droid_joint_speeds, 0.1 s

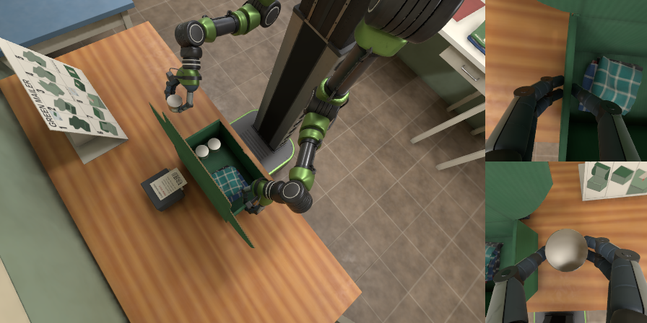R joints -4 -22 127 41 -72 79, 444 -130 187, 59 1 -81, 2 -100 0, 47, tips 0 -32 145, 12 32 146, -12 32 146. L joints 32 -9 108 45 -102 59, 439 322 110, 37 0 -93, 0 -100 0, 5, tips 0 12 145, 12 -10 147, -12 -10 147. Torso joints 715. Base. Camera 605 344 934, -28 -19 -94, -79 60 12

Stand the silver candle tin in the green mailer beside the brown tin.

[0.15, 0.01, 0.00, 0.03, -0.07, -0.04, 0.74, 0.000, 0.000, 0.000, 0.000, 0.000, 0.000, 0.000, 0.000, 0.000, -0.31, -0.15, 0.11, -0.02, 0.24, 0.19, 1.00, 0.000, 0.000, 0.000, 0.000, 0.000, 0.000, 0.000, 0.000, 0.000, 0.000, 0.000, 0.000, 0.00]
